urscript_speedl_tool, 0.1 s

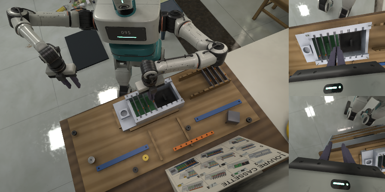R -437 855 499, 0 100 0, 100 0 3, 40. L -27 898 437, 0 100 1, 92 -1 39, 4. Base. Camera 1006, -6 89 44, 100 7 0

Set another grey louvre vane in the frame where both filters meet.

speedl(in_tool([0.000, 0.000, 0.000, 0.00, 0.00, 0.00]), a=5) # right
rq_move(176) # right
speedl(in_tool([0.002, 0.000, 0.020, 0.00, 0.00, 0.00]), a=5) # left
rq_move(254) # left
set_base([0.000, 0.000, 0.00])
